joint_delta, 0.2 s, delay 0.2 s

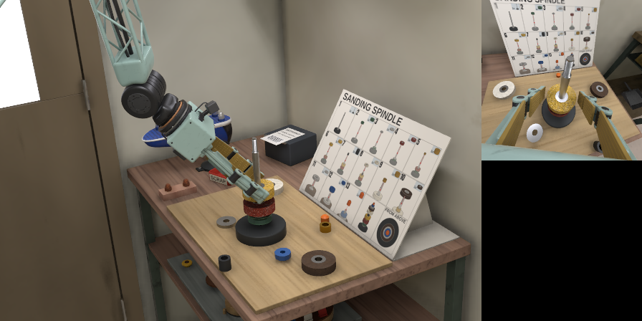R joints -32 52 115 -113 36 -18, 832 284 148, 64 -24 -73, -35 -93 0, 90. Torso joints 230. Camera 225 -1036 858, 36 84 -41, 90 -43 -8

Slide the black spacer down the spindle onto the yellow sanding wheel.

R484473535508506510501
